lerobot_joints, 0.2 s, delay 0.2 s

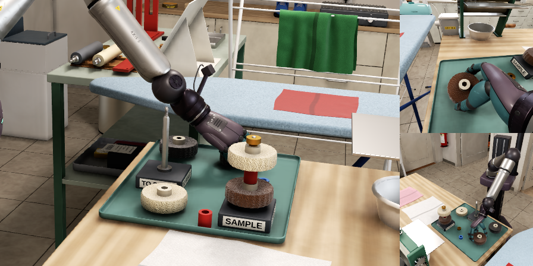R joints -38 56 -33 95 -7 -10 91, 685 131 36, 38 41 -83, 73 -68 0, 83, tips 15 -2 125, 24 95 125, 6 97 125, -10 40 63, -21 39 57. Torso joints 652. Camera 435 -1295 587, 10 94 -33, 99 -9 5
{"j1.pos": -37.9, "j2.pos": 56.1, "j3.pos": -32.8, "j4.pos": 95.2, "j5.pos": -7.3, "j6.pos": -9.6, "j7.pos": 91.0, "grip.pos": 86, "thumb_x.pos": 14.6, "thumb_y.pos": -1.9, "thumb_z.pos": 124.5, "index_x.pos": 24.0, "index_y.pos": 95.2, "index_z.pos": 125.4, "middle_x.pos": 5.9, "middle_y.pos": 96.6, "middle_z.pos": 125.3, "ring_x.pos": -9.7, "ring_y.pos": 40.3, "ring_z.pos": 63.0, "little_x.pos": -20.9, "little_y.pos": 39.2, "little_z.pos": 57.2, "t1.pos": 652.2}

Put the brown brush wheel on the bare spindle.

{"j1.pos": -37.9, "j2.pos": 43.6, "j3.pos": -32.6, "j4.pos": 99.6, "j5.pos": -10.3, "j6.pos": -3.0, "j7.pos": 87.6, "grip.pos": 71, "thumb_x.pos": 15.7, "thumb_y.pos": 27.5, "thumb_z.pos": 124.2, "index_x.pos": 22.9, "index_y.pos": 81.0, "index_z.pos": 126.4, "middle_x.pos": 6.0, "middle_y.pos": 82.7, "middle_z.pos": 125.2, "ring_x.pos": -9.6, "ring_y.pos": 40.2, "ring_z.pos": 59.1, "little_x.pos": -20.3, "little_y.pos": 39.2, "little_z.pos": 54.4, "t1.pos": 652.2}
